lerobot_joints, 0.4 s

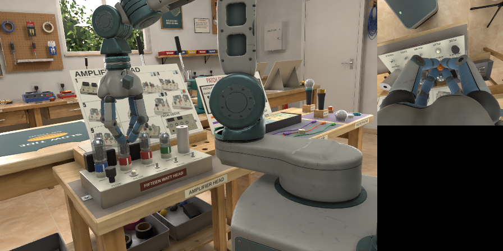R joints 4 -26 -9 123 1 65 8, 479 89 148, 1 0 -100, 97 24 1, 15, tips 0 -16 157, 17 0 158, 0 18 158, -17 0 157. Torso joints 557. Base. Camera -31 525 306, 57 -79 -22, -82 -58 -7
{"j1.pos": 4.3, "j2.pos": -26.5, "j3.pos": -8.8, "j4.pos": 123.0, "j5.pos": 0.7, "j6.pos": 65.5, "j7.pos": 7.6, "grip.pos": 9, "thumb_x.pos": 0.0, "thumb_y.pos": -15.6, "thumb_z.pos": 157.1, "index_x.pos": 16.9, "index_y.pos": 0.0, "index_z.pos": 157.5, "middle_x.pos": 0.0, "middle_y.pos": 18.0, "middle_z.pos": 157.9, "ring_x.pos": -16.6, "ring_y.pos": 0.0, "ring_z.pos": 157.3, "t1.pos": 557.0, "forward.pos": 0.0, "left.pos": 0.0, "turn_left.pos": 0.0}

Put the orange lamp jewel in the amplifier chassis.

{"j1.pos": 4.2, "j2.pos": -26.6, "j3.pos": -5.0, "j4.pos": 131.9, "j5.pos": 0.2, "j6.pos": 53.3, "j7.pos": 9.0, "grip.pos": 0, "thumb_x.pos": 0.0, "thumb_y.pos": -7.6, "thumb_z.pos": 153.0, "index_x.pos": 3.9, "index_y.pos": 1.0, "index_z.pos": 151.4, "middle_x.pos": 0.0, "middle_y.pos": 3.9, "middle_z.pos": 151.2, "ring_x.pos": -4.6, "ring_y.pos": 1.0, "ring_z.pos": 151.3, "t1.pos": 557.1, "forward.pos": 0.0, "left.pos": 0.0, "turn_left.pos": 0.0}
